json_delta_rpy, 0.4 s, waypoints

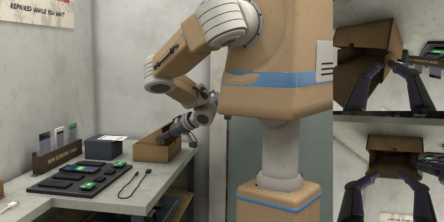R 450 -175 157, 78 31 -55, -40 92 -4, 42, tips 0 -29 146, 0 29 147. L 481 -38 93, 88 -4 -48, -6 98 -20, 0, tips 0 6 146, 0 -9 147. Base. Camera -476 1052 398, 64 -75 -14, -76 -65 0

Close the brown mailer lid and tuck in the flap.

{"right": {"position": {"x": 12.3, "y": 50.2, "z": 25.1}, "rotation": {"roll": 0.6, "pitch": 5.4, "yaw": 3.5}, "thumb": {"thumb_x": 0.0, "thumb_y": -0.2, "thumb_z": 0.0}, "index": {"index_x": 0.0, "index_y": -0.5, "index_z": -0.1}}, "left": {"position": {"x": 1.1, "y": 0.2, "z": -0.8}, "rotation": {"roll": -0.2, "pitch": 0.1, "yaw": -0.1}, "thumb": {"thumb_x": 0.0, "thumb_y": -7.1, "thumb_z": -3.0}, "index": {"index_x": 0.0, "index_y": 19.9, "index_z": -11.0}}, "base": {"forward": -0.1, "left": 0.0, "turn_left": 0.0}}
